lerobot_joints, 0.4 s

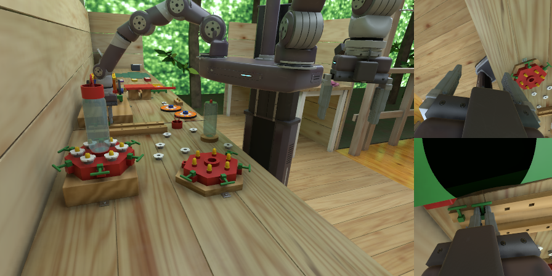R joints 46 60 41 42 7 39 63, 398 -516 43, 3 7 -100, -91 41 0, 13. L joints 53 18 9 130 1 23 -19, 236 422 267, 1 1 -100, 57 -82 0, 94. Torso joints 826. Base. Camera 819 589 405, -64 -67 -37, -73 68 4
{"right_j1.pos": 46.1, "right_j2.pos": 60.1, "right_j3.pos": 41.3, "right_j4.pos": 41.8, "right_j5.pos": 6.7, "right_j6.pos": 38.7, "right_j7.pos": 62.6, "right_grip.pos": 14, "left_j1.pos": 53.4, "left_j2.pos": 17.9, "left_j3.pos": 9.3, "left_j4.pos": 129.7, "left_j5.pos": 0.7, "left_j6.pos": 22.5, "left_j7.pos": -19.2, "left_grip.pos": 100, "t1.pos": 826.1, "forward.pos": 0.0, "left.pos": 0.0, "turn_left.pos": 0.0}

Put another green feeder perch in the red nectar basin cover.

{"right_j1.pos": 45.4, "right_j2.pos": 49.6, "right_j3.pos": 44.4, "right_j4.pos": 48.5, "right_j5.pos": 6.5, "right_j6.pos": 39.5, "right_j7.pos": 61.9, "right_grip.pos": 0, "left_j1.pos": 53.5, "left_j2.pos": 17.9, "left_j3.pos": 9.3, "left_j4.pos": 129.7, "left_j5.pos": 0.7, "left_j6.pos": 22.5, "left_j7.pos": -19.2, "left_grip.pos": 100, "t1.pos": 826.2, "forward.pos": -0.2, "left.pos": 0.1, "turn_left.pos": 0.0}
